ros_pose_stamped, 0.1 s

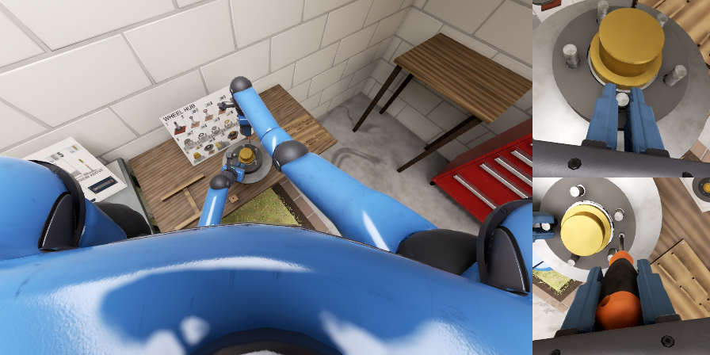R 605 130 257, 0 -1 -100, 99 12 0, 33. L 485 160 130, 72 -19 -67, -25 -97 0, 13. Base. Camera 89 4 917, 40 3 -92, 8 -100 0
right_pose: {position: {x: 0.6052, y: 0.1298, z: 0.2565}, orientation: {x: 0.663, y: 0.748, z: -0.005, w: 0.004}}
right_gripper: {position: 0.0329}
left_pose: {position: {x: 0.4852, y: 0.1596, z: 0.1304}, orientation: {x: 0.907, y: -0.113, z: 0.402, w: 0.052}}
left_gripper: {position: 0.0132}
base: {forward: 0.0000, left: 0.0000, turn_left: 0.000}

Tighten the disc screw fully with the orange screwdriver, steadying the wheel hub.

right_pose: {position: {x: 0.6046, y: 0.1299, z: 0.2542}, orientation: {x: 0.701, y: 0.713, z: -0.009, w: 0.000}}
right_gripper: {position: 0.0000}
left_pose: {position: {x: 0.4851, y: 0.1607, z: 0.1307}, orientation: {x: 0.907, y: -0.113, z: 0.402, w: 0.052}}
left_gripper: {position: 0.0003}
